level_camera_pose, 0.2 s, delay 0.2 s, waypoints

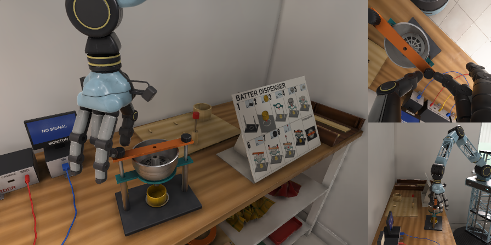R -148 290 424, 0 100 0, -35 0 -94, 24, tips 0 -28 175, 30 95 176, 0 19 177, -30 94 176. Camera 520, 1 47 88, 100 -2 0
R463572356500600500465500406024t500500500i500500500m500500500r500500500

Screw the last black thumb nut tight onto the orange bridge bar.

R463573356500600499540499408024m500501501
